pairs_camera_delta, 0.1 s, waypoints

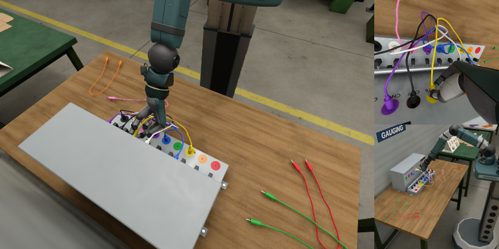R -154 29 541, -75 66 7, 57 60 56, 1, tips 16 35 124, 16 58 126, 6 45 63. Camera 1447, -1 -55 -83

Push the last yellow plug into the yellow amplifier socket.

position x=+0 y=-1 z=+1 rotation rx=+0.0 ry=-0.3 rz=-0.2 grip=-1 thumb thumb_x=+0 thumb_y=+12 thumb_z=-3 index index_x=+2 index_y=-13 index_z=-4 middle middle_x=+0 middle_y=+0 middle_z=+0
